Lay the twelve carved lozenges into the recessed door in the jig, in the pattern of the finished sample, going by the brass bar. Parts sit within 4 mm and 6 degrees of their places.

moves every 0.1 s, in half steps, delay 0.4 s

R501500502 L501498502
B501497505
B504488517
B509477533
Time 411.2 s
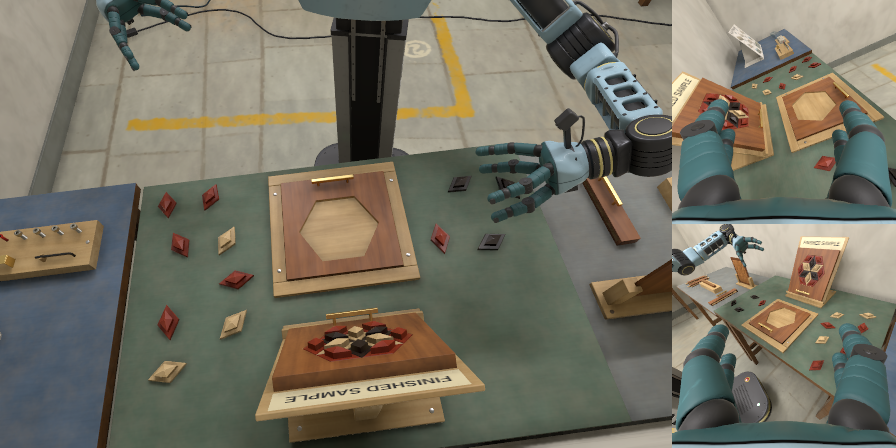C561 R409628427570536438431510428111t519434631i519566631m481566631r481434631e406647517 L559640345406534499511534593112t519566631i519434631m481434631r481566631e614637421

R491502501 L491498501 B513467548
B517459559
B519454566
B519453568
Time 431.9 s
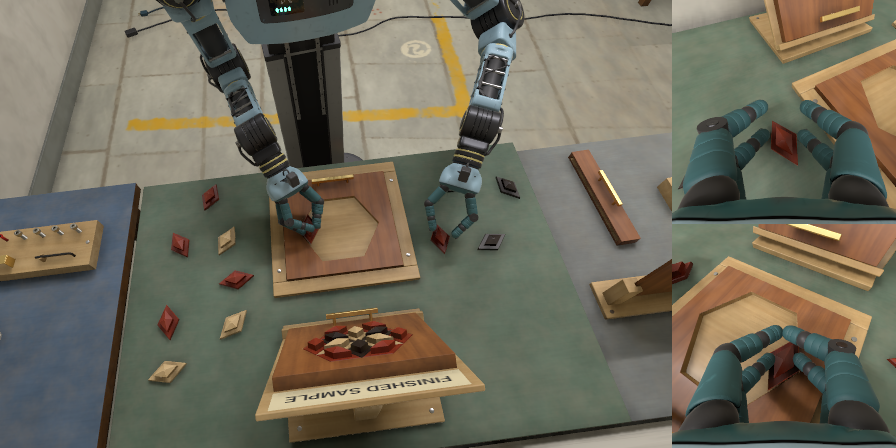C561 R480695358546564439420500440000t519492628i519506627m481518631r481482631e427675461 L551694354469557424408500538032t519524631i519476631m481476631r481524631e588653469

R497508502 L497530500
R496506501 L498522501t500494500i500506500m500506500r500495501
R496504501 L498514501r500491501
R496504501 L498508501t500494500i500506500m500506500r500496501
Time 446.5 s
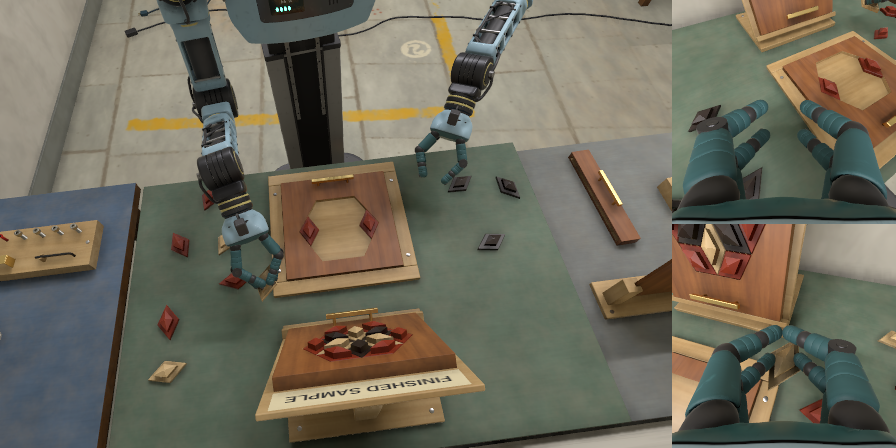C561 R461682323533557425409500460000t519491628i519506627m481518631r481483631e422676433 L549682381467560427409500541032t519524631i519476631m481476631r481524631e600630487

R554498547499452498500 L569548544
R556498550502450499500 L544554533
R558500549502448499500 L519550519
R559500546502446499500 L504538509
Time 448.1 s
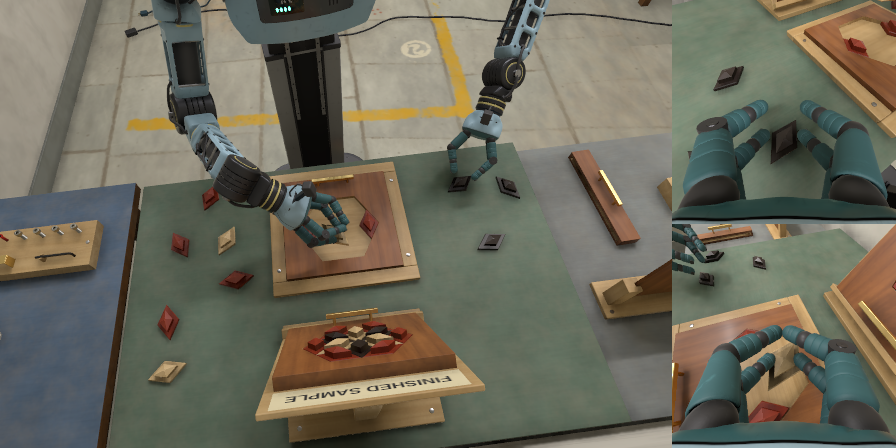C561 R496683350580558486483500401000t519491628i519506627m481518631r481483631e413672421 L567693390465560428410500543032t519524631i519476631m481476631r481524631e604611486

R512546513
R503544508
R501538504
R498526504
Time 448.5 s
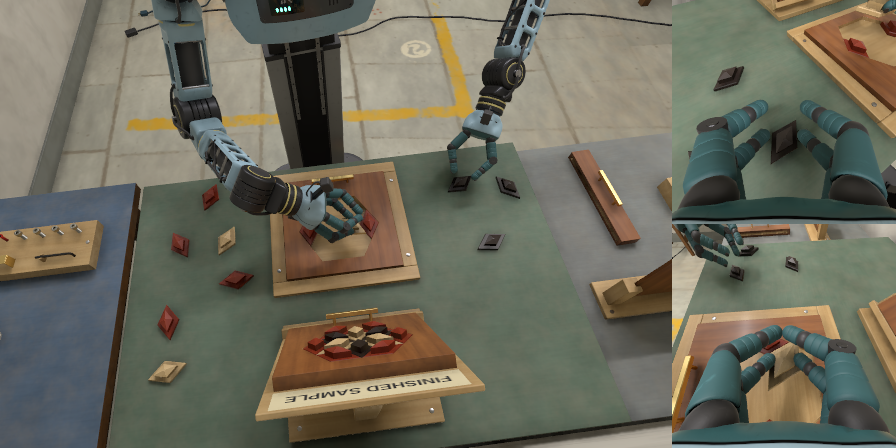C561 R503686356582558504505500400000t519491628i519506627m481518631r481483631e417670416 L567693390465560428410500543032t519524631i519476631m481476631r481524631e604611486

R498514501
hold
hold
hold
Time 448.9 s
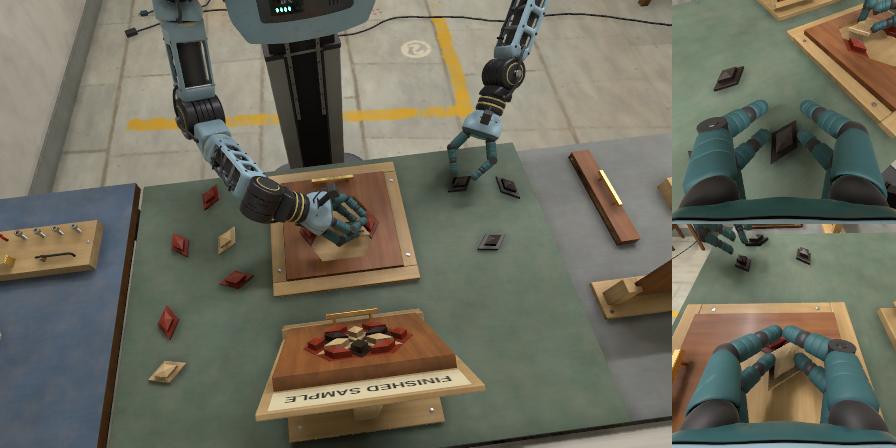C561 R505693358581558509511500401000t519491628i519506627m481518631r481483631e418670417 L567693390466560428410500543032t519524631i519476631m481476631r481524631e604611486

hold
hold
hold
hold
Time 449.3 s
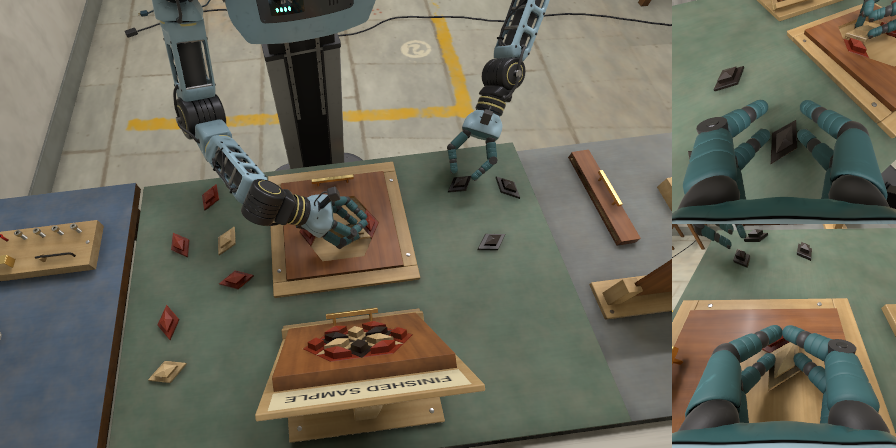C561 R505695358581558509511500401000t519491628i519506627m481518631r481483631e418670417 L567693390466560428410500543032t519524631i519476631m481476631r481524631e604611486

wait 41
L497508502
R497500500500498500500 L496516501
R497502500 L494526499
R498504501e503500498 L494532499e503520483
R498506501 L496534501e503518480
R500504503 L498530501e502510479
R500506503 L498528501t500495500i500505500m500504500r500495500e501514482
R500506503 L501516502e500508490
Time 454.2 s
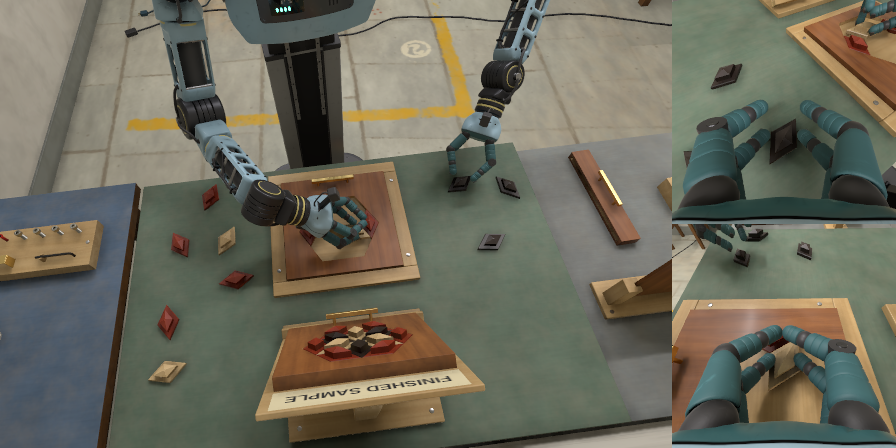C561 R505695358581558509511500401000t519491628i519506627m481518631r481483631e418670416 L567695390465560428410500543032t519524631i519476631m481476631r481524631e604613485

R500504503e503500500 Lt500495500i500505500m500504500r500495500e501502492
R500504503e502504499 Lt500495500i500505500m500504500r500495500
Lt500495500i500505500m500504500r500495500
R498502501 Lt500497500m500505500r500495500
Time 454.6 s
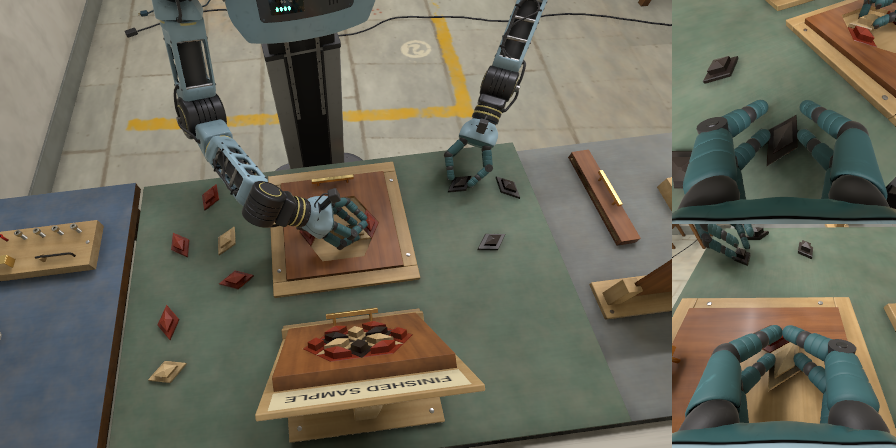C561 R505696358581558509512500401000t519491628i519506627m481518631r481483631e419670417 L567700390465560428410499543030t519523631i519476631m481477631r481523631e604615482

Rr500512496 Lm500505500
R498498501t500496501i500505502m500493498r500507498 L498502501t500497499i500504499m500504499r500495498
R498496501t500490502i500512503m500500499r500499499 L498500501t500499500i500501500m500502500r500496499
Rt500487503i500515504m500504500r500495500 L497494500m500505499
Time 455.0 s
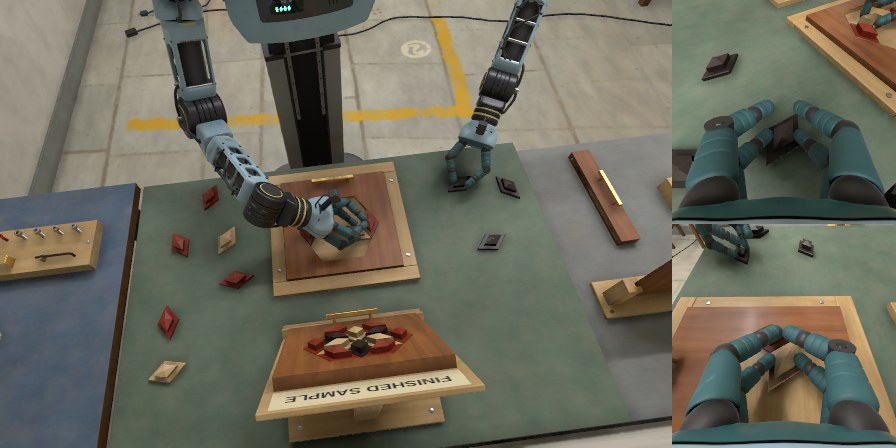C561 R506697358581558509511500401000t519491628i519506627m481518631r481483631e419670417 L567701390465560428410500543017t519516631i519483631m481480631r481519631e604616482

Ri500512503 L498490501t500501500m500506499r500496499
Rt500495501m500504501r500496501 Lt500501500m500507499r500495499
Rr500498500 Lr500494499
Rm500501500r500499500 L496492501t500495500i500505500m500503499r500497499
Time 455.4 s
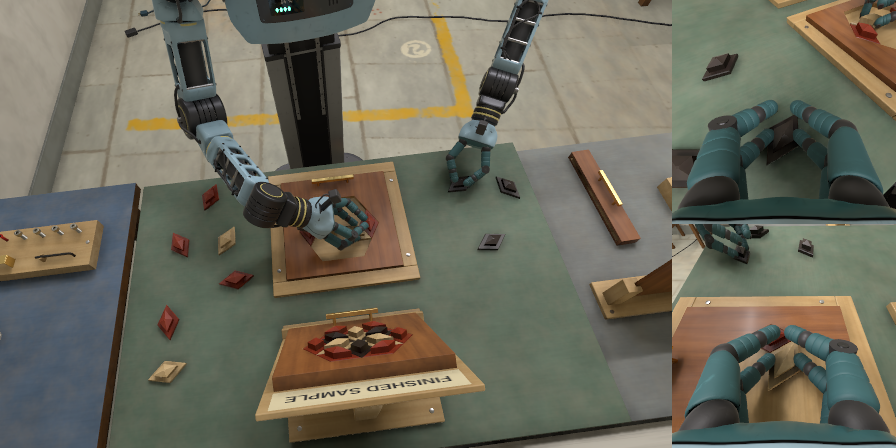C561 R506697358581558509511500401007t519487629i519510628m481518631r481482631e419670417 L567701390466560428410500543011t519513631i519486631m481481631r481518631e604616482

Ri500501500 L496482501t500495500m500502499r500498499
L496472501t500495500i500505500m500501499
L497464502t500495500i500505500
L497464502t500495500i500505500
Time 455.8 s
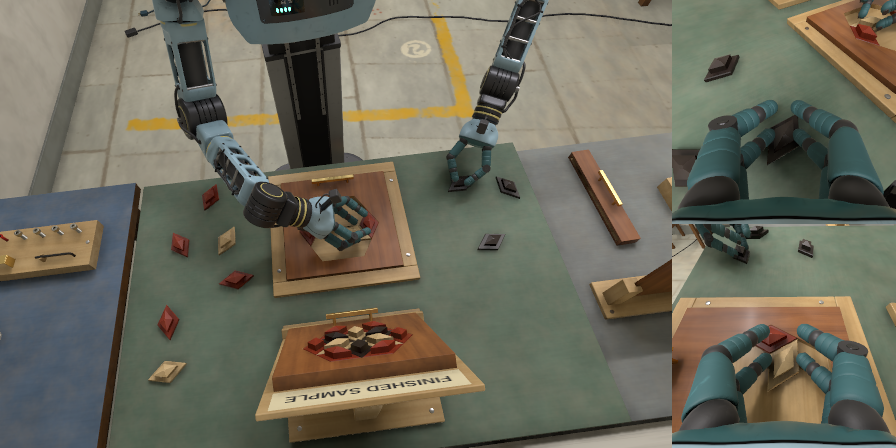C561 R506697358581558509511500401028t519477631i519522631m481523631r481478631e419670417 L567700390466560428410500543013t519515631i519486631m481482632r481518632e604615483

L496472501t500499500i500501500m500503499
Lt500498498i500505497m500508497r500492497
Lt500495497i500509495m500513496r500488496
Lt500493496i500512494m500515494r500485494
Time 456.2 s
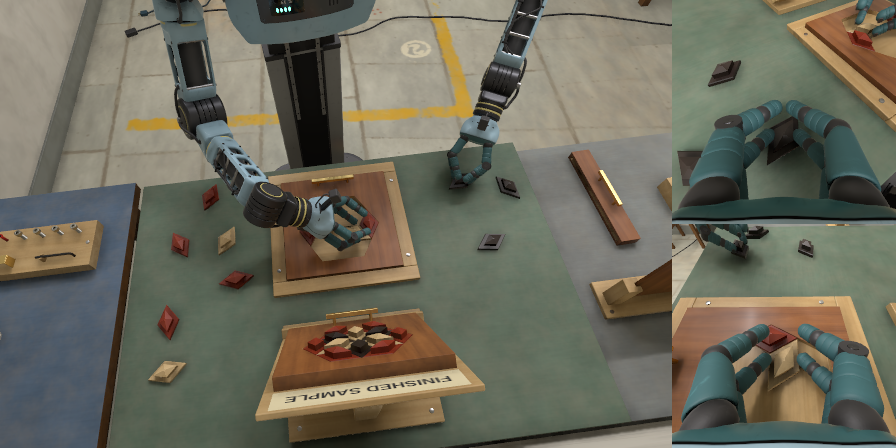C561 R506697358581558509511500401029t519477631i519522631m481523631r481477631e419670417 L567697390466560428410500543001t519509631i519491631m481482632r481518632e604613484

Lt500499500i500502499m500507498r500494498
Lt500499500
Lt500500499
L497498502500500500500t500499499i500502499
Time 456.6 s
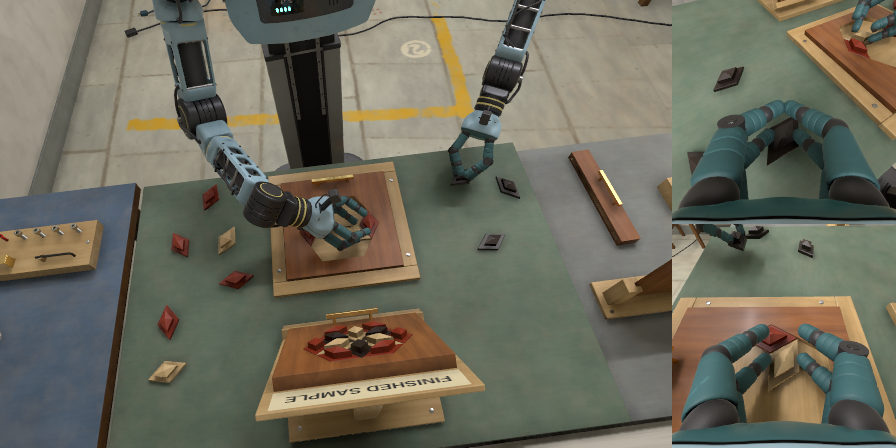C561 R506697358581558509511500401029t519477631i519523631m481523631r481477631e419670417 L567693390466560428409500543000t519506630i519494630m481482631r481518631e604612486

Li500503499
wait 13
R498482501 L494484499
R496466501t500499500i500502500m500501500r500499500 L490468497
R484450499500506500500 L478456494
R473442497500510500500i500501500m500501500r500499500 L463450490
R459440495500516500500 L447452484
R436446490500526500500 L422460475499498498500
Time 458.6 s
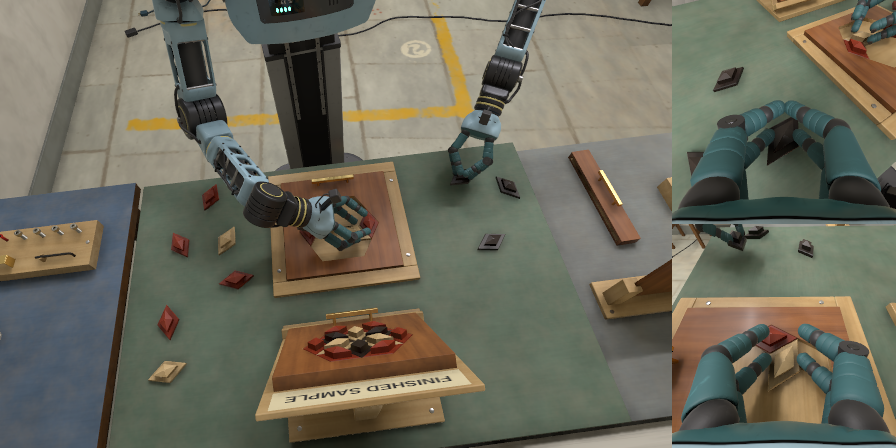C561 R506697358581558509511500401029t519477631i519523631m481523631r481477631e419670417 L567693390466560428409500543000t519507630i519494630m481482631r481518631e604611486

R412458485500538500500 L400470464499496498500
R395470482500544500500 L382480457497496500500e510534416
R388482482500548500500 L373486454497496500500
R387490484500550500500 L370490454497496500500
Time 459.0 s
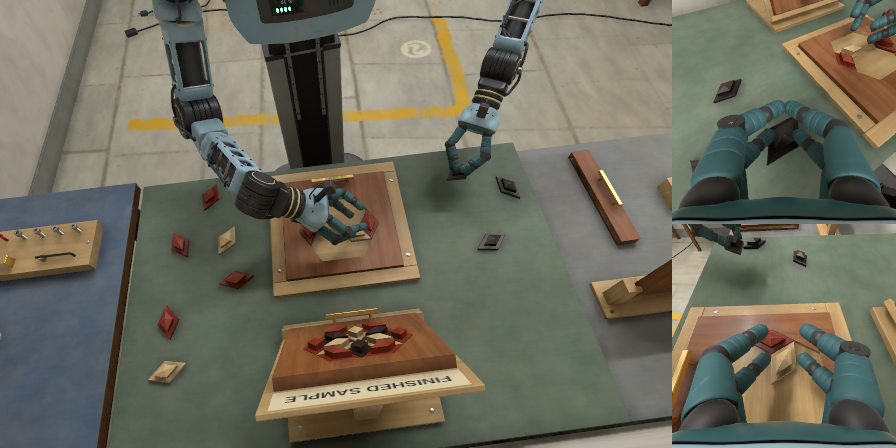C561 R503688357581558506507500400031t519476631i519524631m481524631r481476631e416670417 L562686388465560428410500543000t519507630i519494630m481482631r481518631e604610487

R386496486500550500500 L370494454497496500500
R386498489500550500500 L368494455
R387500491500550500500 L369496457e456570379
R387500491500550500500 L373498459500498500500e448580394
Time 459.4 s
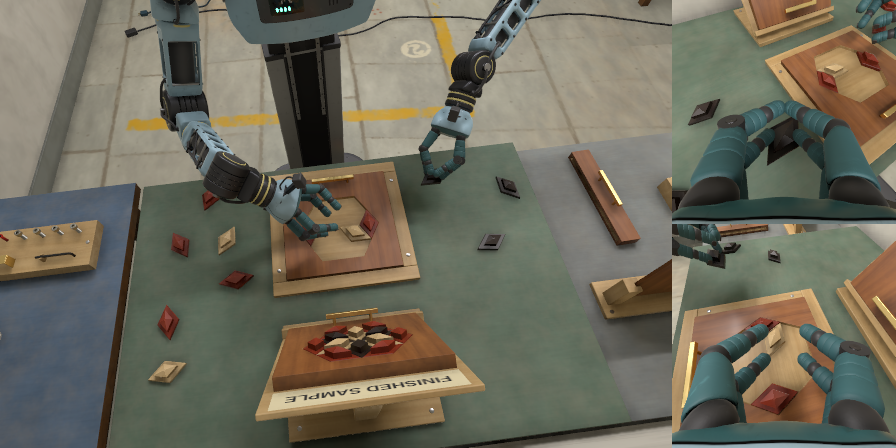C561 R488683354580559488485500401031t519476631i519524631m481524631r481476631e407672424 L545683382467561428409500542000t519507630i519494630m481482631r481518631e605615477

R389500494500550500500e482500577 L381502463e438588412
R388500495500550500500 L394508466500498500500e432592431
R390500498500552503500 L408518473e434584447
R390502498500552503500 L431534481e443576470
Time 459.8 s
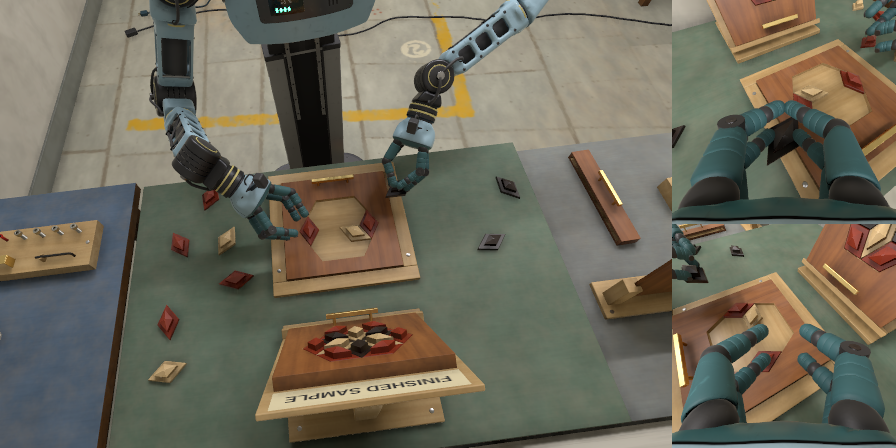C561 R470682352574559467459500409031t519476631i519524631m481524631r481476631e399672436 L525682374468560427409501540000t519507630i519494630m481482631r481518631e601623456

R391502500501552502500 L453546487498498501500e453566490
R391502503501552502500 L475550493e468550504
R392500504501552502500 L489548498
R393500509501552502500 L498540501
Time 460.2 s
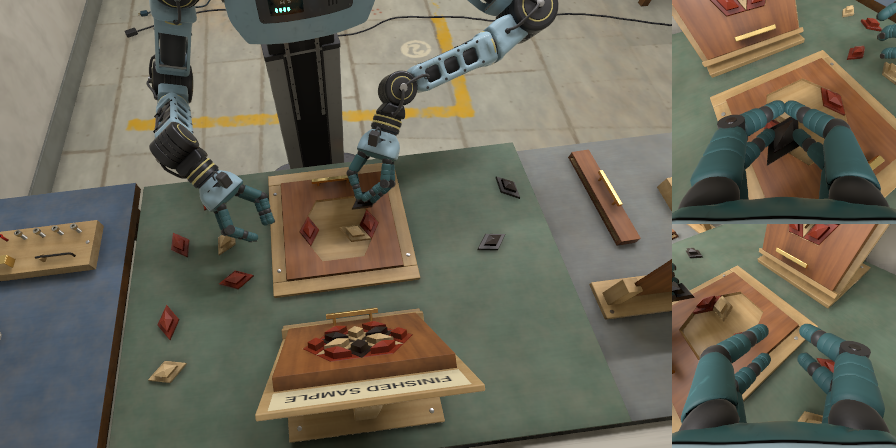C561 R452682350562559448436501423031t519476631i519524631m481524631r481476631e396672448 L508683368469560426408501540000t519507630i519494630m481482631r481518631e591637444

R393502509501552502500 L500530503
R394506510501552502500 L501518502
R397514511500550503500
R403522513501548502500 L501504502
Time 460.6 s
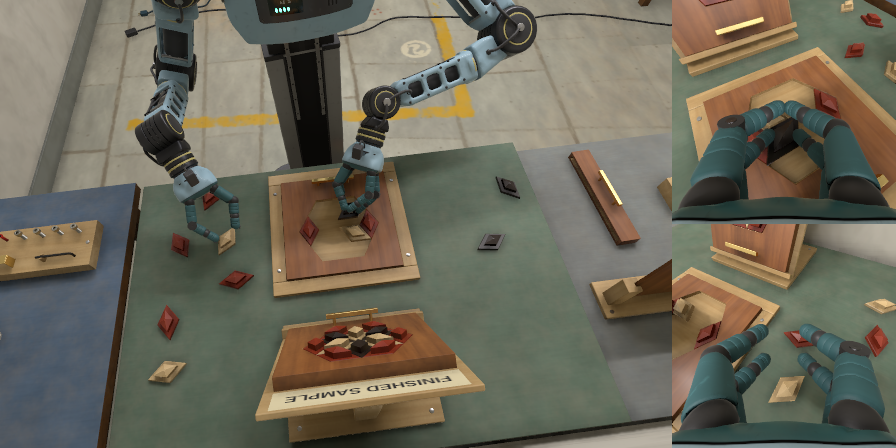C561 R435682350546559434417501444031t519476631i519524631m481524631r481476631e397672459 L501691366469560426408501539000t519507630i519494630m481482631r481518631e585646442

R415532512500542500500
R432544512500534500500
R451552511501526502500
R471548508
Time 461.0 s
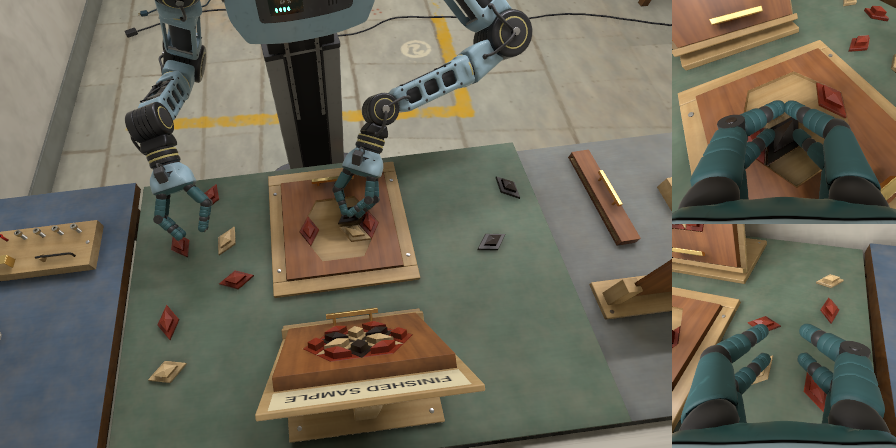C561 R418683351526560424405500468031t519476631i519524631m481524631r481476631e402671466 L501694366469560426408501539000t519507630i519494630m481482631r481518631e584648443

R485538506
R495524504
hold
hold
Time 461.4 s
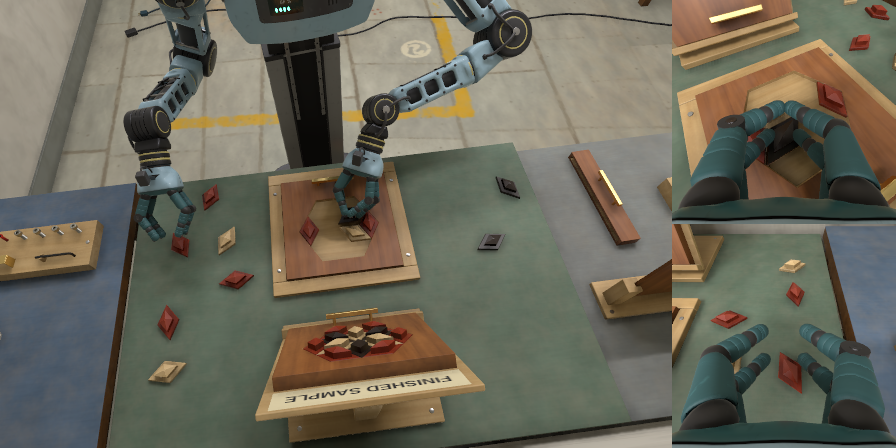C561 R406688352511560421401501487031t519476631i519524631m481524631r481476631e407671470 L502695366469560426408501539000t519507630i519494630m481482631r481518631e584648443

hold
hold
hold
hold
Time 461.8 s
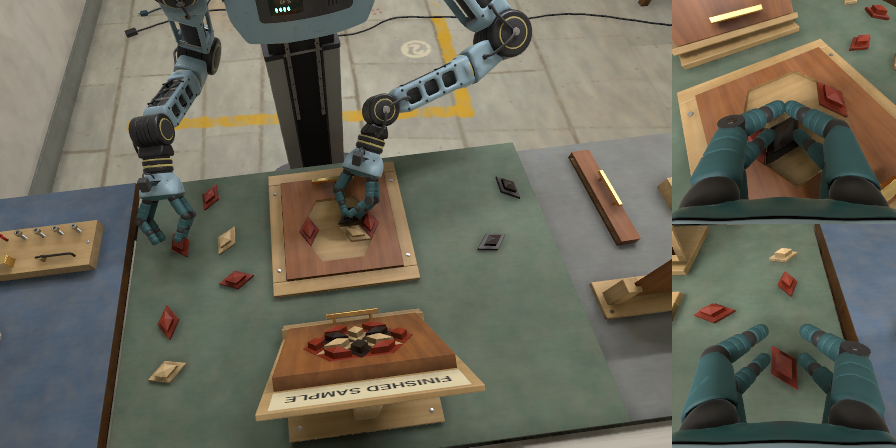C561 R404693353507561421400500491031t519476631i519524631m481524631r481476631e409671472 L502695366469560426408501539000t519507630i519494630m481482631r481518631e584648443

hold
R501500502
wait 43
R500510503 L501502502503500500500
R501520504497500500500 L500506500
R501530504 L500508500
R500532503 L500508500
R501528502 L501508502501502502500
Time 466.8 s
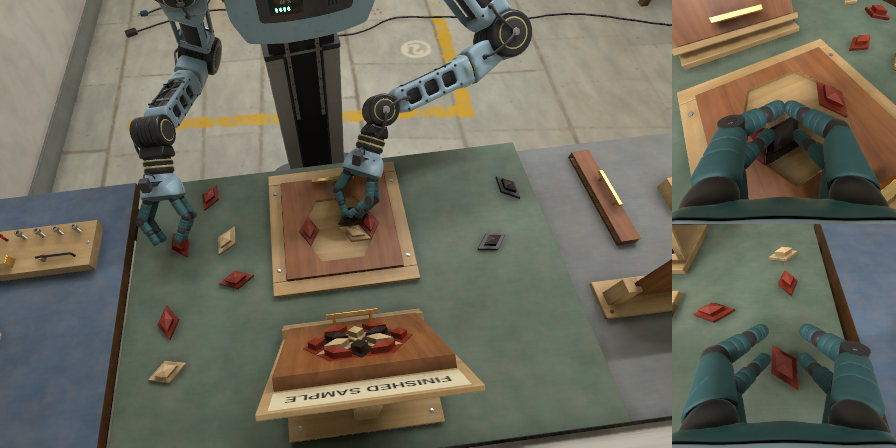C561 R404694353507561421400500491031t519476631i519524631m481524631r481476631e409671472 L502695366469560426408501539000t519507630i519494630m481482631r481518631e584648443

R501522502t500506500i500494500m500495500r500505500 L503506500
R501514502 L504504499
Rt500506500i500494500r500505500 L504502499500500500500
R500504503t500505500i500494500m500495500r500505500 L503502500
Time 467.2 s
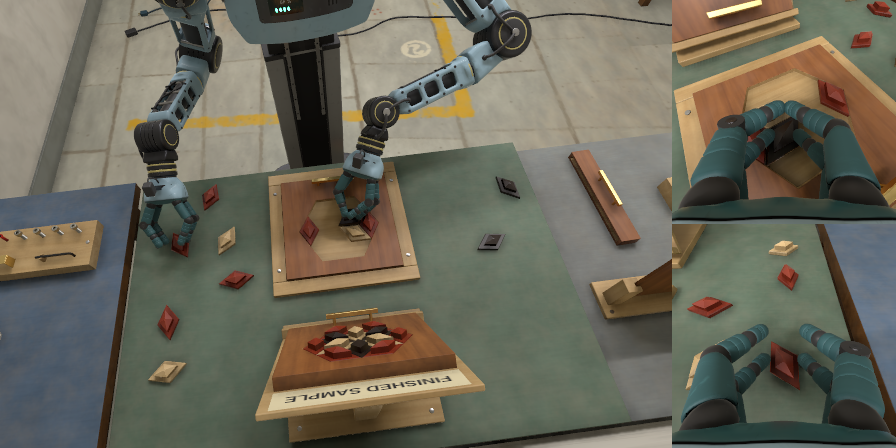C561 R404698353507560420400500491031t519476631i519524631m481524631r481476631e410671473 L502696366469561427408500539000t519507630i519494630m481482631r481518631e584648443

Ri500496500m500495500r500505500 Li500502499m500506498
Rt500502499i500497499m500497499r500503499 L501500502t500502501i500498500m500504499r500496499e498508507
Rt500504498i500493497m500493497r500508497 Lt500510501i500490501m500499500r500501500e498506504
Rt500500499i500499500m500496500r500504500 Lt500514501i500485501m500496500r500504500
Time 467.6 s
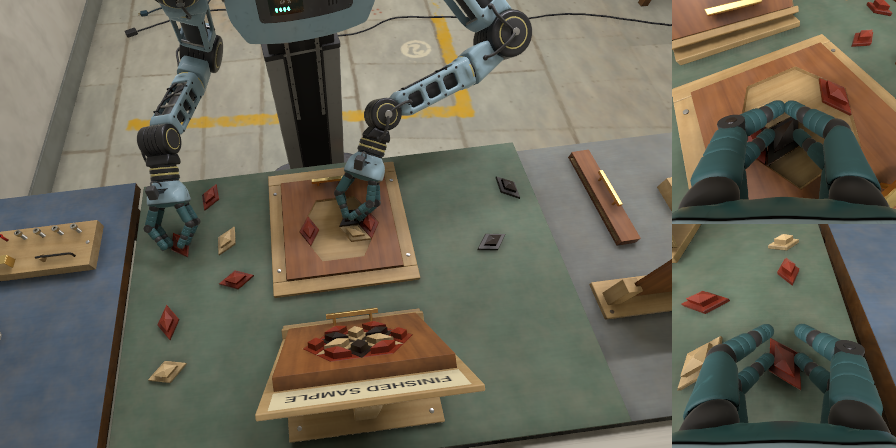C561 R404701353507560420400500491019t519483631i519518631m481519631r481481631e410671473 L502697366468561427408500540000t519507630i519494630m481482631r481518631e584648443

Rt500499501i500501501m500495500r500504500 Lt500512500i500486501m500495500r500504500
R500494500t500498501r500505500 Li500491500m500494500r500504500
R500486500t500503500i500496500m500498499r500503499 L500498500r500502500
R500476500t500505500i500495500m500499499r500502499 Lm500494500
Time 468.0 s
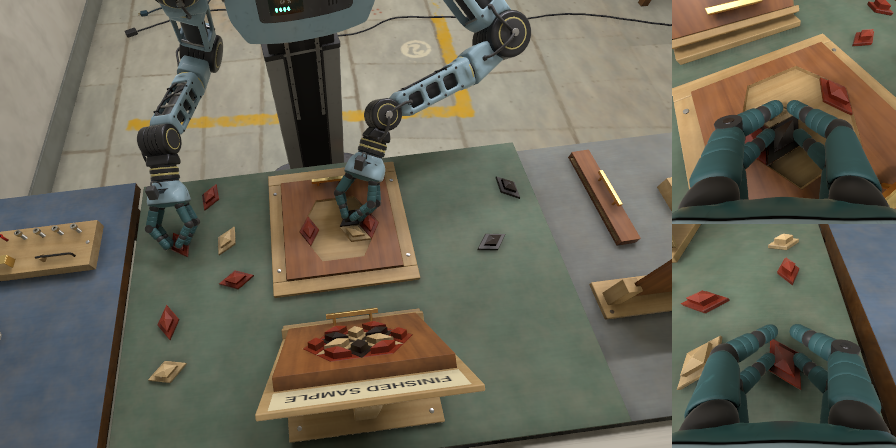C561 R404701353507560420400500491009t519487630i519512630m481518631r481482631e410671473 L502697366468561427408500539008t519513631i519489631m481482631r481519631e584648444

R501466502i500495500
R501460502t500504500i500495500 Lm500494501
R500460503t500505500i500495500 Lm500494501
R500472503t500505500i500495500 Lm500493501
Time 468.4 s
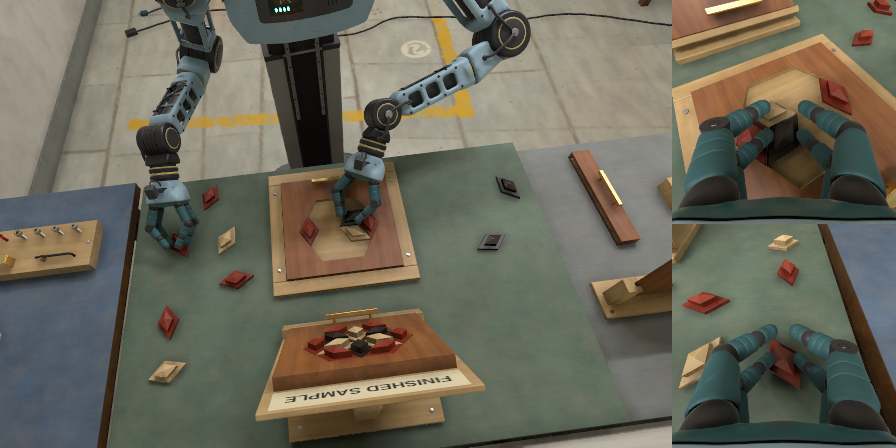C561 R404700353507560420400500491009t519487631i519512631m481518632r481482632e410671473 L502697366469561427408500539028t519522631i519478631m481480630r481523632e584648444

Rt500500499i500499499m500497499r500503499
R501492502t500502498i500494497m500492497r500508497 Lm500493502
Ri500495498m500493498r500507498 Lm500493502
Rt500505498i500492496m500489496r500511496
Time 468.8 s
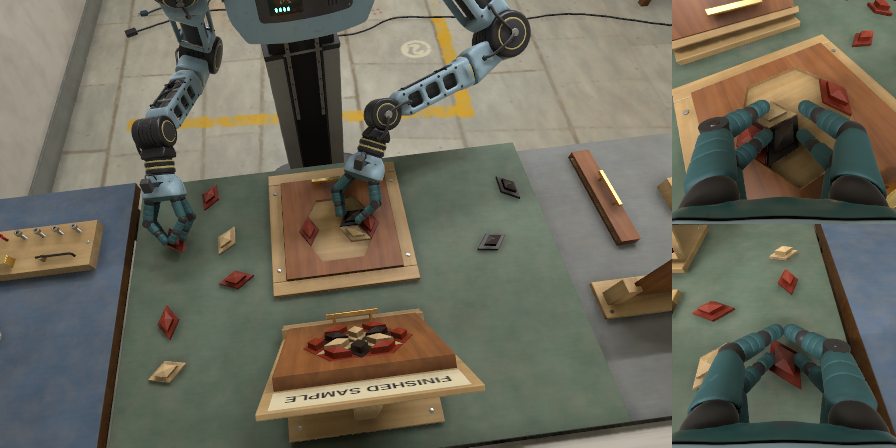C561 R404694353507560420400500491000t519493631i519507631m481519632r481482632e410671472 L502697366469561427408500539029t519522631i519477631m481479630r481523632e584648444

Rt500502499i500497498m500494498r500507498 Lm500493502
hold
hold
Lm500493502
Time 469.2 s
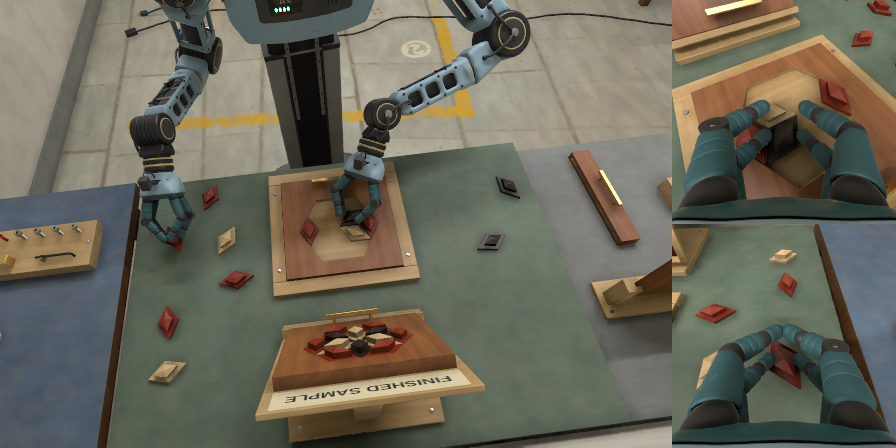C561 R404693353507560420400500491000t519493630i519505630m481518631r481482631e410671472 L502697366469561427408500539029t519522631i519477631m481478631r481523632e584648444

hold
Lm500492501
Lm500492501
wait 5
Lm500491501
hold
hold
hold
hold
R504484499 L503486500m500491502
R514468495 L504468502t500502500i500499500m500490502r500501500
R535452487500496500500 L506440501m500490501
R562446480500492500500e504512465 L510416503m500491501
R590452471500486500500e511516455 L519396506i500499500m500499500
R612462470500482500500e521518450 L535388511498502501500m500506499
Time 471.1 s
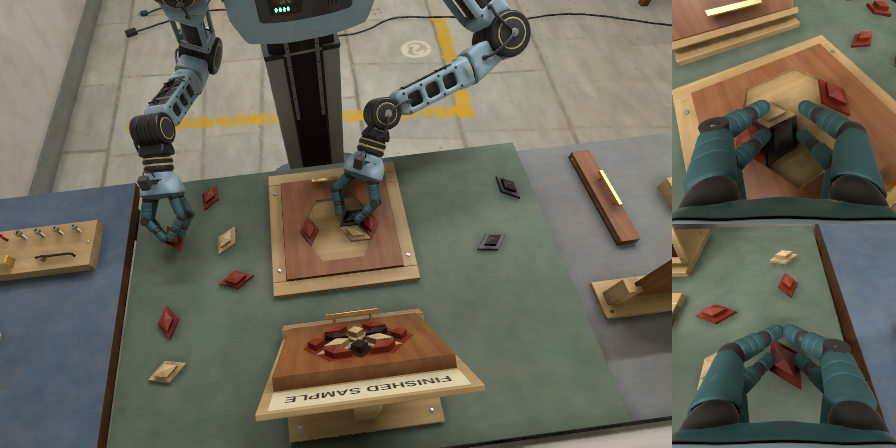C561 R404692353507560420400500491000t519493630i519506630m481518631r481483631e410671472 L502696366469561427408500539029t519522631i519477631m481477631r481523632e584648444

R627476474500480500500e532518452 L564404520497504500500m500507499
R635486478500478500500e538514457 L593430526497506500500
R641492489500478500500e540510466 L615460532497508500500
R642494498500476500500 L628480536497508502500
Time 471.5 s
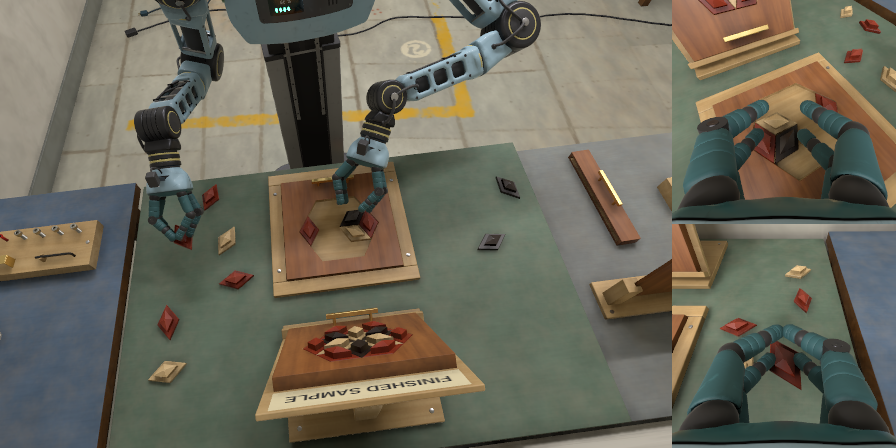C561 R415685349511560421401500486000t519493630i519506630m481518631r481483631e411673467 L504683366469561427408500539032t519524631i519476631m481469632r481524632e587644443

R640496509500476500500 L630490536497508502500m500501500
R639498518499476498500 L630494536497508502500
R637498529499476498500 L621498533496508501500
R634498538499478498500 L608498530496508501500
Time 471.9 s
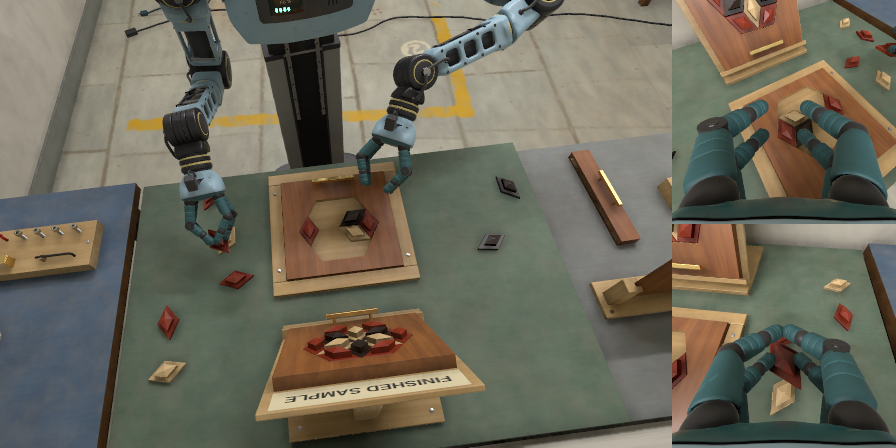C561 R436683346520560423403500475000t519493630i519506630m481519631r481483631e417676460 L518672370466560427409500542032t519524631i519476631m481475631r481524632e597632452

R633498549502478499500 L592498525
R627500559502478499500e533494521 L576498519498504501500
R623500567502478499500e510496517 L558498515498502501500
R617500573499478498500e495498514 L540498511
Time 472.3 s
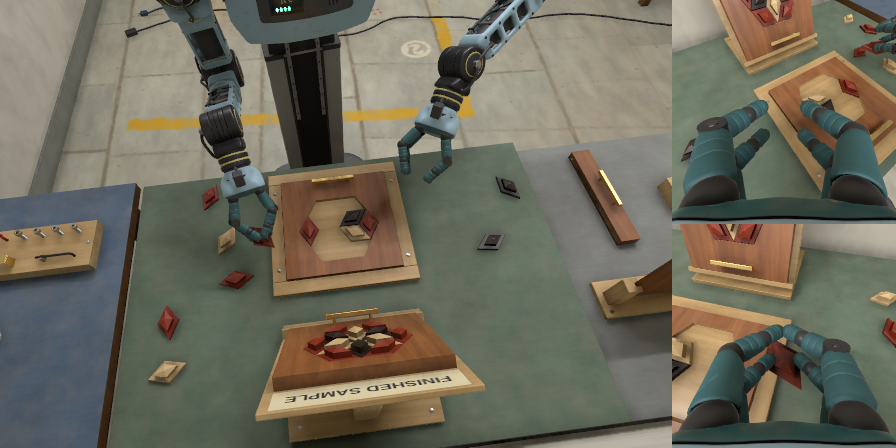C561 R458682348529560425407499463000t519493630i519506630m481519631r481483631e424676458 L538672375462558428412500547032t519524631i519476631m481476631r481524632e604620471

R608502577499480498500e496496518 L522496506
R599506579500480500500
R588512577502482499500e502494523
R577518572502484499500e488498511
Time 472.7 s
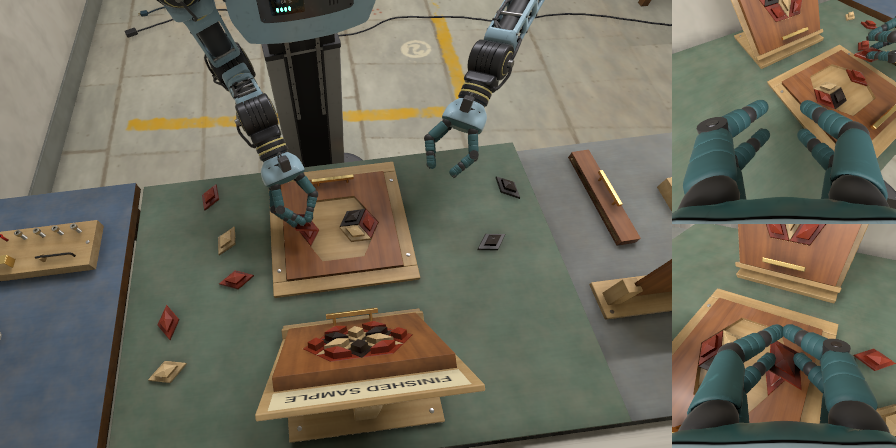C561 R479682357537560429412499453000t519493630i519506630m481519631r481483631e430675461 L550672378460557428413500549032t519524631i519476631m481476631r481524632e605613480

R560528558500488497500e480500507
R543540545500490497500e480500507
R526546528e483498507
R512546516e486498505
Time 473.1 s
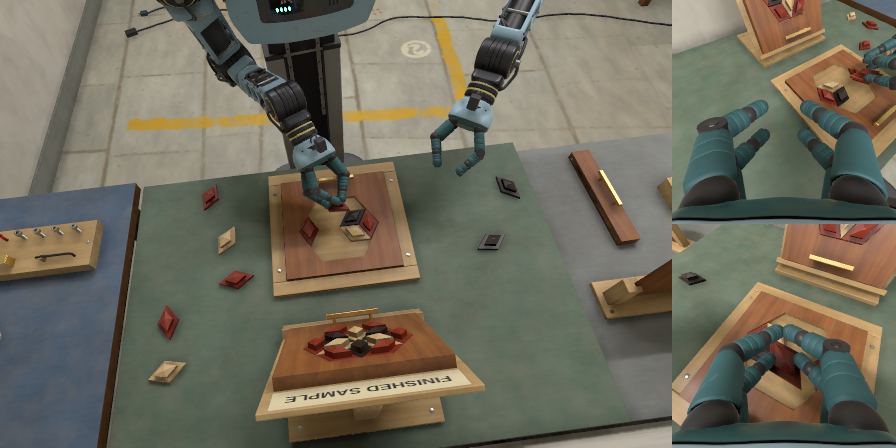C561 R495684369544560433417499445000t519493630i519506630m481519631r481483631e430674465 L553672378460557428413500549032t519524631i519476631m481476631r481524632e604612482

R502540506500498500500e490500503
R498532504e493500500
R497520502
hold
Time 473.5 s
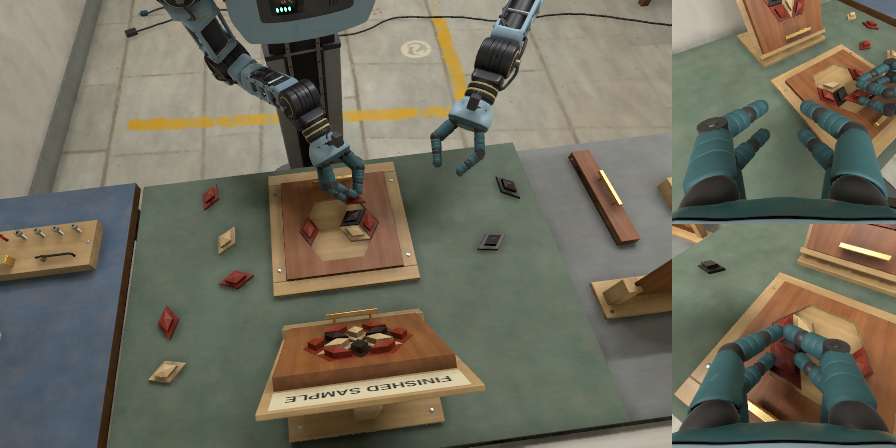C561 R503690375547560436419500441000t519493630i519506630m481518631r481483631e427674466 L553672378460557428413500549032t519524631i519476631m481476631r481524632e604612482

hold
Rt500501500i500497499
hold
Rt500502500i500496499
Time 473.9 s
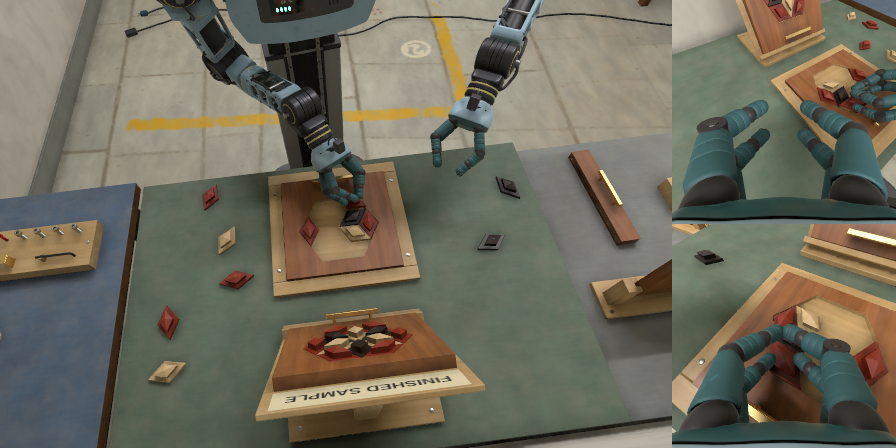C561 R503695376548560436420500440000t519493630i519506630m481518631r481483631e426674467 L553672378460557428413500549032t519524631i519476631m481476631r481524632e604612482

hold
Rt500502499
hold
R496498501
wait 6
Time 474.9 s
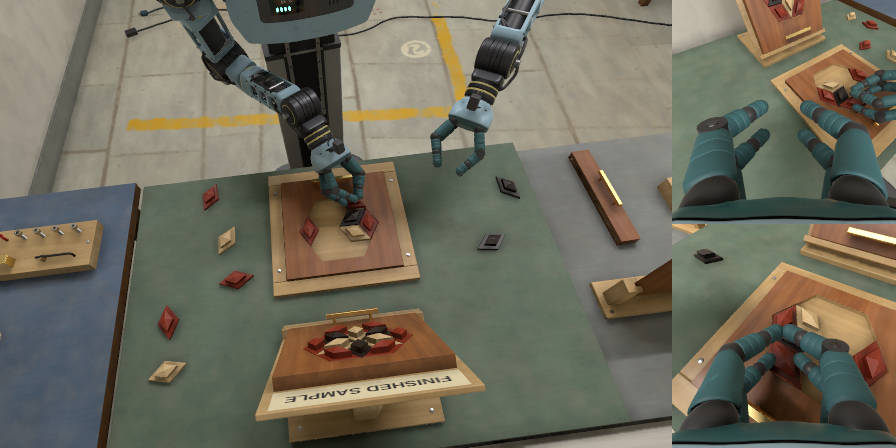C561 R503695376548560436420500440000t519493630i519506631m481518631r481483631e425674467 L553672378460557428413500549032t519524631i519476631m481476631r481524632e604612482

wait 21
Rt500501499i500497498
hold
Rt500502499
Ri500497499
hold
Rt500502500
hold
hold
R500500500508500501500
R500502500516500501500
R500504497521500502500 L496500501
R499506496518500501500
R498506497514500502500
L497498502
